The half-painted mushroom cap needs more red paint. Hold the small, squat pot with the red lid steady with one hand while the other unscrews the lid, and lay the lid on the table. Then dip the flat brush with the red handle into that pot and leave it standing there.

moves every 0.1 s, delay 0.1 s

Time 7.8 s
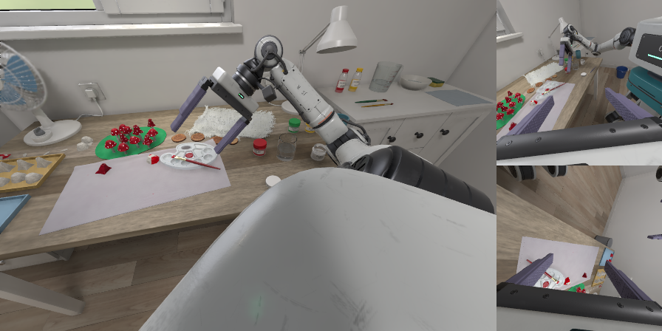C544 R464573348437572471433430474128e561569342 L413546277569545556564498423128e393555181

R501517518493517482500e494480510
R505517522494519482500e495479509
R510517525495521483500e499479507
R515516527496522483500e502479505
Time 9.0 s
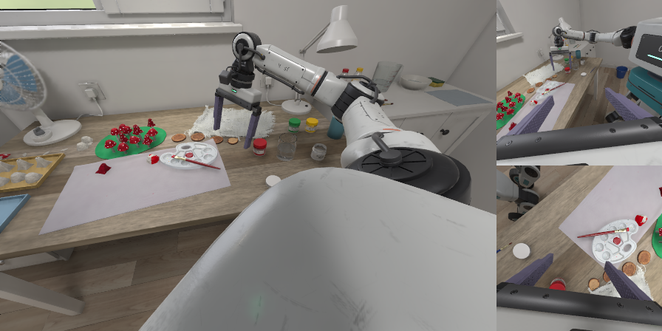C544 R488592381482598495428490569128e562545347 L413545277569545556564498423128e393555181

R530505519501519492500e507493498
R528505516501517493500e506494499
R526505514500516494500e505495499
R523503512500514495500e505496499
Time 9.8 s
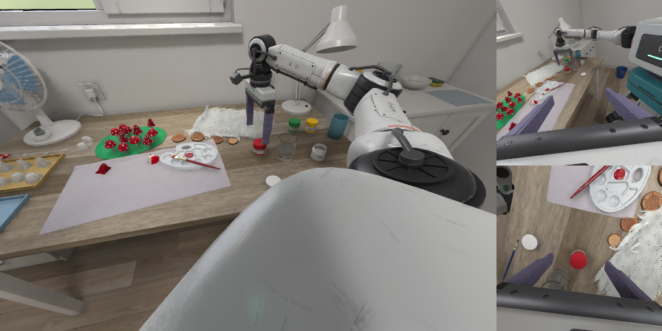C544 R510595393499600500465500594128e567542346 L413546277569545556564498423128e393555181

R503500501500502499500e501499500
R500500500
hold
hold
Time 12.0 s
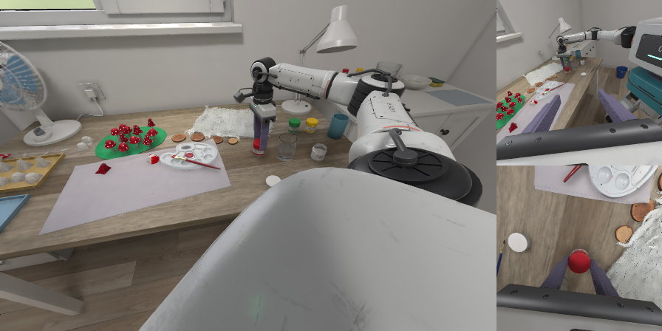C544 R511609394500600500468500595051e568543345 L413546277569545556564498423082e393555181

R500498500500500500490 L501501501
R500492500500500500490 L505505505501499500500
R498485499500500500490 L511510510501497499500
R493481491 L516514515501495499500
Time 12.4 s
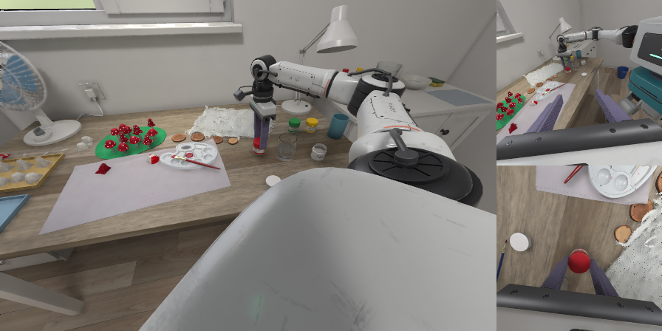C544 R511605394500600500468500595051e568542345 L415548279568544558566498424082e394557180

R487481481 L521519520502495499500
R481487472 L525523524503494499500
R475494465 L528526527503492499500
R473497460 L530527529504492498500
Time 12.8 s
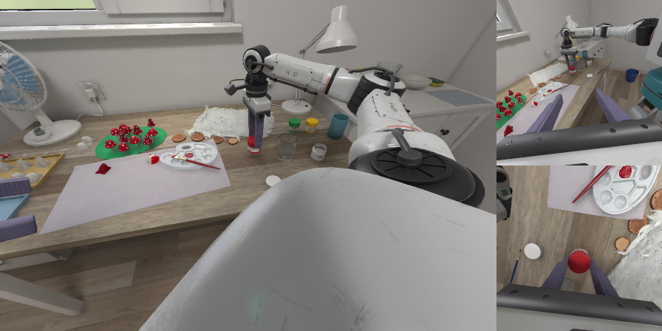C544 R503600382501600501468500595051e568542345 L426558289563541566573500431082e396566180

R472497459 L530527529504492498500
R472497461 L530528528503492498500
R474497463 L530528529503492498500
R478497468 L530528529503492498500
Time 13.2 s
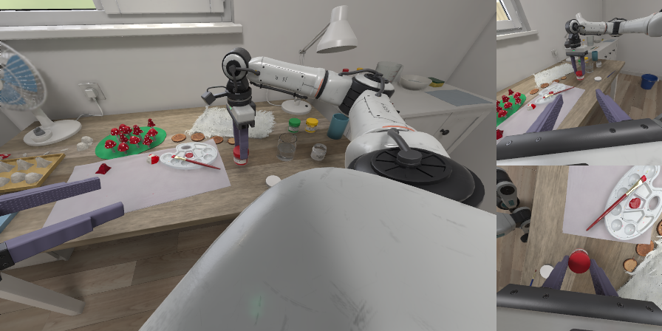C544 R491598364501600500468500595051e562544347 L440570302555536575580501441082e401576183

R482497474e489500504 L530527529504492498500
R487498481e492499503 L529527529504491499500
R490499487 L529528528503491499500
R495500493 L530528528503492498500
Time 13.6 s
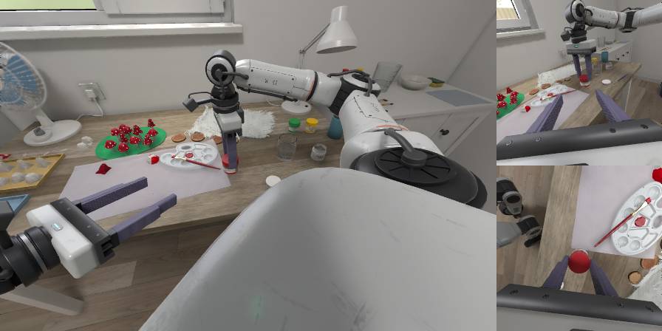C544 R484597356500600500468500595051e557544349 L454582315546530584587501451082e407585189

L530528529504492498500
L529528529504492498500
L529528528504492498500
L528527528503492498500
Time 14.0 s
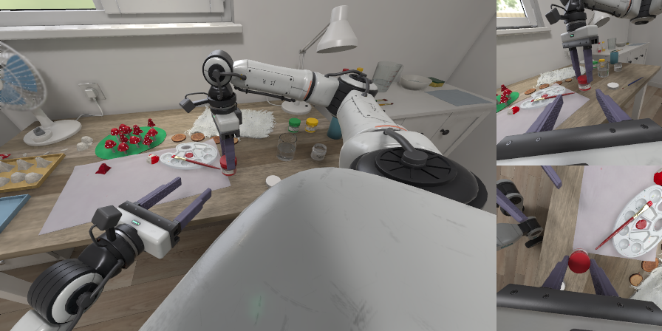C544 R484598355500600500468500595051e557544349 L468594328537523590592501462082e423598197

R500499500 L526526529503493498500
L524524530503494499500
L521521531502495499500
L516515533
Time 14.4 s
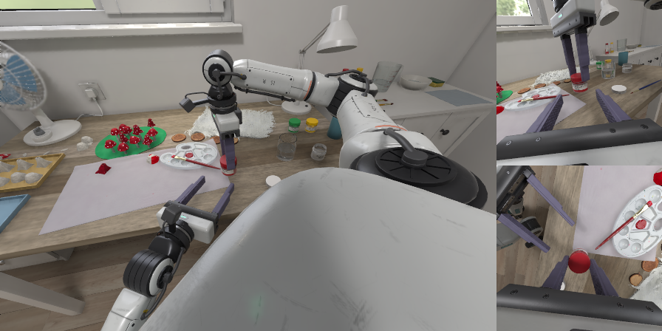C544 R484597355500600500468500595051e557544349 L479604341530517594595500470082e443606206

L511509533500498500500
L508506528
L506504523
L503503518
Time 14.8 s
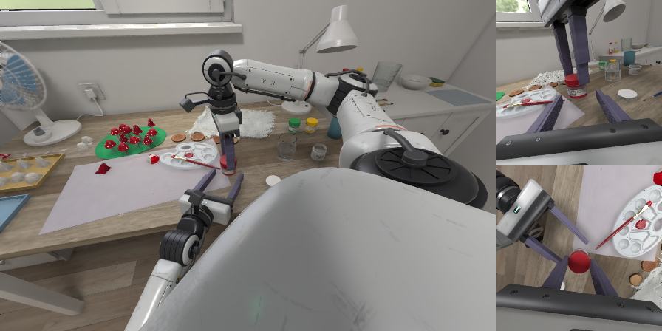C544 R484597355500600500468500595051e557544349 L484607354528517594596500471082e449602217

L502502512
L501501506
hold
hold
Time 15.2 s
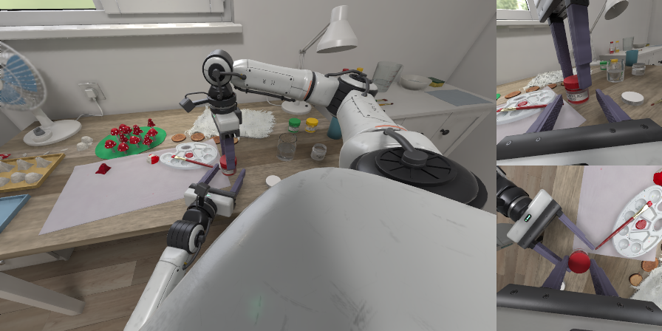C544 R484597355500600500468500595051e557544349 L485607357528517594596500472082e450600220

hold
L499500500500500500460
L499500500500500500460
L500501500500500500460
hold
L500500500500500500460
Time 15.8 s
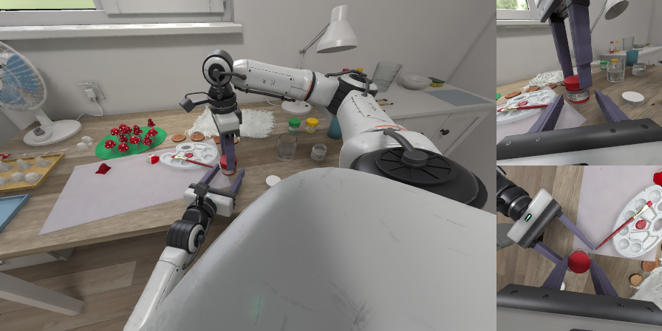C544 R484597355500600500468500595051e557544349 L484607357528517594596500472056e450600220

L500500500500500500460
R500500500500498500500 L500500500500500500490
R500500500500490500500 L500500500500500500490
R500500500500480500500 L500500500500500500490
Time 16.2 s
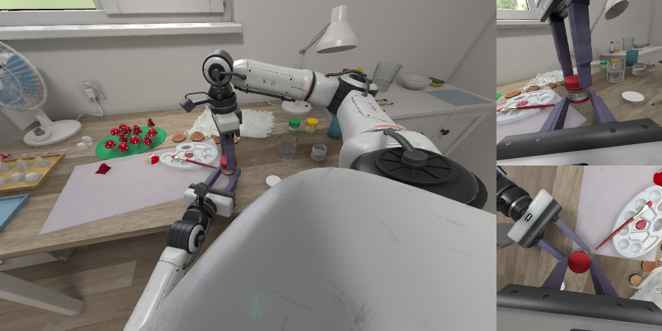C544 R484597355500600500466500594051e557544349 L484607357528517595596500472051e451600220

R501500499500467500500 L501499499
R503501500500500498500 L504501500500501499500
R503500500 L503500500
hold
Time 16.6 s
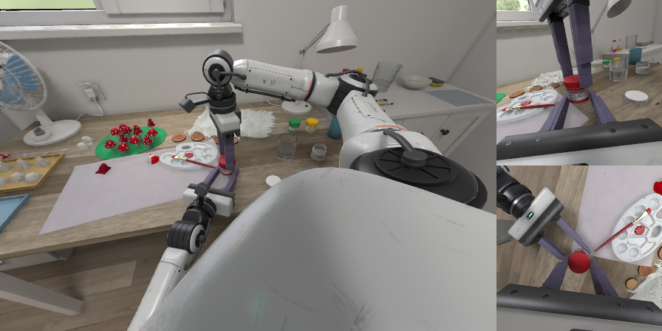C544 R483598355499600500462499593051e557544349 L483608358526517595596501474051e452601220

R501499500
hold
R500500500500500500500 L500500500
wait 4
R499500500 L499500500
R496500501 L496500501
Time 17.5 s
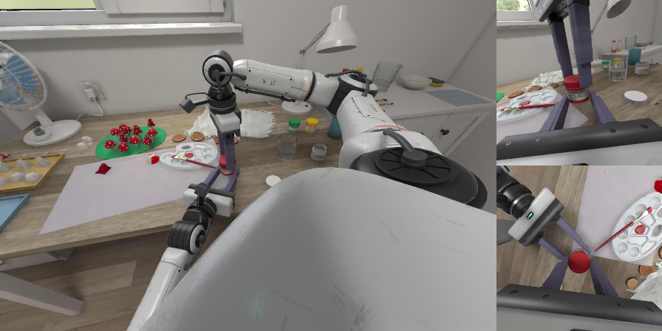C544 R483597355499600500462499593051e557544349 L483607358526517595596501473051e451600220

R492499502 L491499502
R488499503 L489499503
R487500503500500499500 L487500503500500499500
R488500503 L488501503
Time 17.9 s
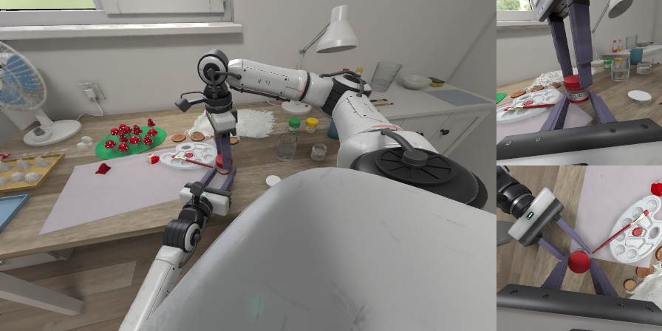C544 R479597356499600500462500593051e552545350 L479607359526517595596501473051e447598221

R490500503 L490500503
R494500502 L494500502
hold
hold
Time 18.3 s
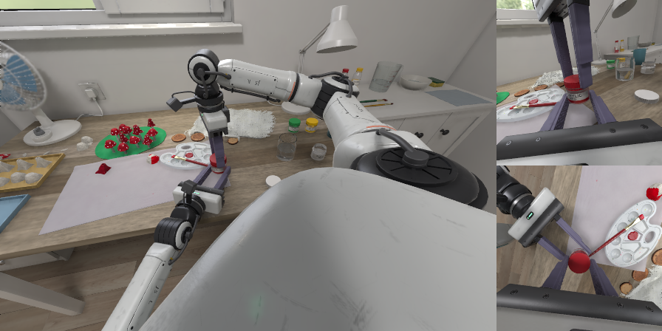C544 R475597357500600500463500593051e549546351 L476607360526517595596500473051e444596222

hold
R500500500500494500500
R500499500500488500500
R501500499500480499500
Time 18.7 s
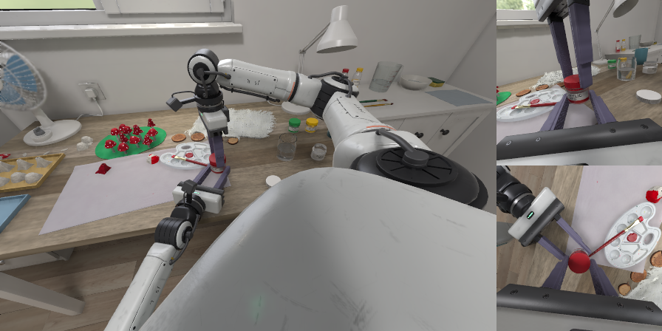C544 R475597358499600500458499591051e549546351 L475607360523517596597501476051e447598221

R502500498500471499500
R502500499500462499500
R501499499499456499500
R500499499499452499500
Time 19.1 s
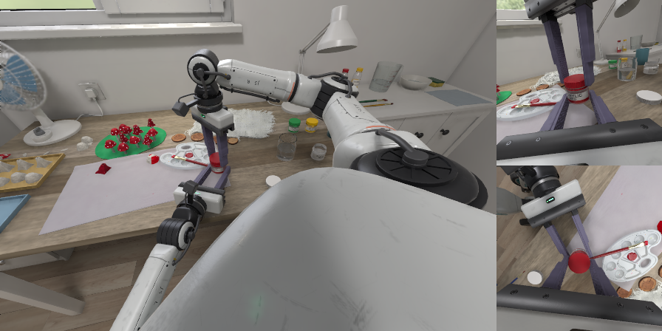C544 R475597357500600500419500558051e548546351 L476607360525517595597500474051e445597221

R500500499500449500500
R501500500500448500500
R501500500499448500500
R500500500499448500500
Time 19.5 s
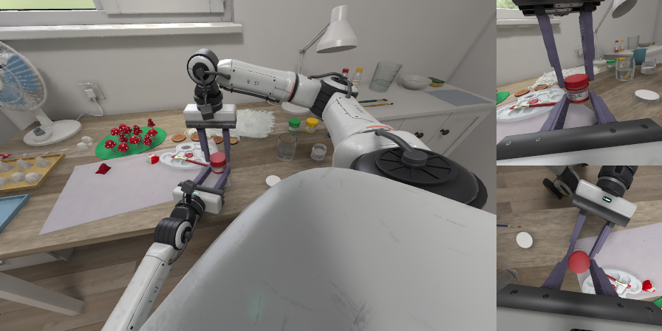C544 R475597357500600500401500483051e548546351 L476608360526517595596500473051e444596222

R500500499500448500500e501497500
R500500499500448499500
R500500500499448499500
R501501500499449500500
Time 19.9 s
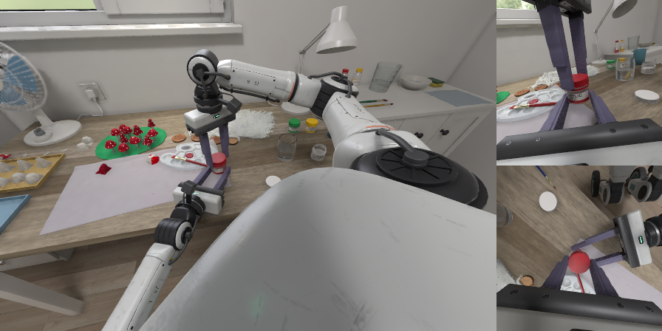C544 R475598357500600500443500417051e548546351 L476608360526517595596500474051e444596222

R501500500499449500500
R500500500500448499500
R500501500500448499500
R501501500500448499500
